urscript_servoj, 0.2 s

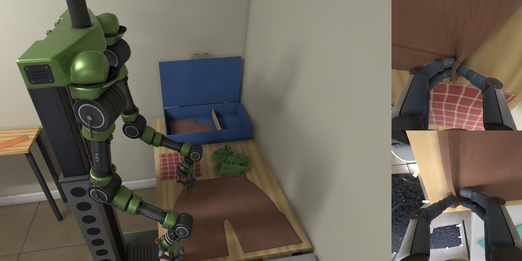R joints 22 -17 88 -14 -105 -22, 243 -312 795, 5 0 -100, 100 0 5, 8, tips 0 -11 141, 12 14 143, -12 15 144. L joints -17 0 72 10 -106 17, 362 117 795, 7 0 -100, -100 0 -7, 2, tips 0 7 139, 12 -11 142, -12 -12 143. Torso joints 799. Base. Camera 256 -971 1963, 12 80 -59, 99 -16 -1
servoj([0.3908, -0.2941, 1.5275, -0.2419, -1.8301, -0.3848]) # right
rq_move(239) # right
set_thumb([0.000, -0.011, 0.141]) # right
set_index([0.012, 0.014, 0.143]) # right
set_middle([-0.012, 0.015, 0.144]) # right
servoj([-0.3009, 0.0027, 1.2494, 0.1811, -1.8541, 0.2969]) # left
rq_move(251) # left
set_thumb([0.000, 0.007, 0.139]) # left
set_index([0.012, -0.011, 0.142]) # left
set_middle([-0.012, -0.012, 0.143]) # left
set_torso([0.799])
set_base([0.000, 0.000, 0.0000])

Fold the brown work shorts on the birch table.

servoj([0.3865, -0.2836, 1.5166, -0.2363, -1.8352, -0.3740]) # right
rq_move(233) # right
set_thumb([0.000, -0.014, 0.144]) # right
set_index([0.012, 0.015, 0.145]) # right
set_middle([-0.012, 0.015, 0.146]) # right
servoj([-0.2972, 0.0109, 1.2363, 0.1784, -1.8512, 0.2930]) # left
rq_move(236) # left
set_thumb([0.000, 0.014, 0.143]) # left
set_index([0.012, -0.015, 0.144]) # left
set_middle([-0.012, -0.015, 0.145]) # left
set_base([0.000, 0.000, -0.0001])
